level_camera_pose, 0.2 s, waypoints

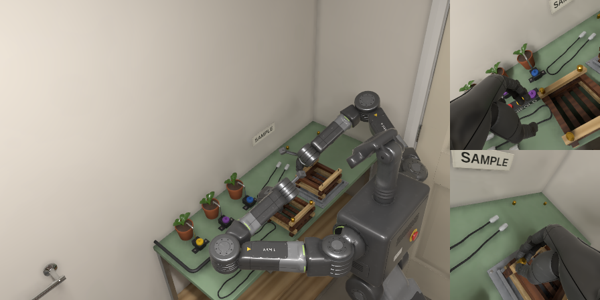R 199 1285 1390, -16 99 6, 26 -2 97, 7, tips 16 36 125, 24 57 126, 6 59 126, -10 43 56, -22 42 51. L 69 1228 1139, 13 98 11, 68 0 -74, 40, tips 15 -19 125, 24 -74 125, 7 -74 125, -10 -41 66, -21 -39 59. Base. Camera 1391, -6 63 77, 100 10 0
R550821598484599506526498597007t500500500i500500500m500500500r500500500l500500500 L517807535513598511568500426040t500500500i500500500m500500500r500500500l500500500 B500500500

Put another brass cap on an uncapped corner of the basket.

R550822598484599506526498597000t500501500i500500501m500499500r500499500l501500500 L517807535513598511568499426040
